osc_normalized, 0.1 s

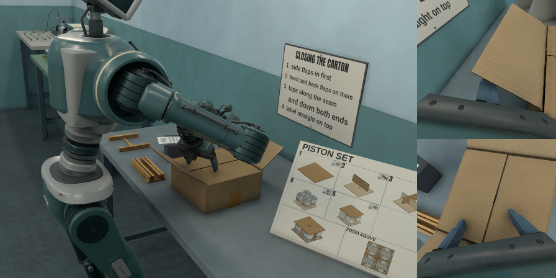R 374 -16 124, 43 27 -86, 51 -86 -1, 94. L 637 97 122, 53 -67 -53, -84 -30 -46, 0. Base. Camera -314 -1158 733, 49 79 -36, 86 -51 5

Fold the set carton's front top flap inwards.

[0.000, 0.000, 0.000, 0.000, 0.000, 0.000, -0.71, -0.031, -0.009, 0.080, -0.078, 0.081, 0.034, 1.00, 0.000, 0.000, 0.000]
